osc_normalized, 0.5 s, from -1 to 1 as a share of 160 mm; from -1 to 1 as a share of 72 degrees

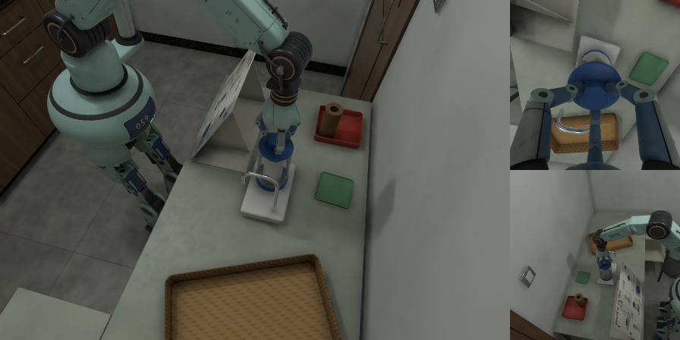R 573 -13 214, -1 0 -100, 100 -8 -1, 36, tips 0 -27 146, 22 13 145, -23 13 145. Base. Camera 713 -509 828, -21 52 -83, 91 41 3

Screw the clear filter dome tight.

[0.000, -0.002, -0.017, -0.008, -0.003, -0.750, 0.69, 0.000, 0.000, 0.000, 0.000, 0.000, 0.000, 0.000, 0.000, 0.000, 0.000, 0.000, 0.000]
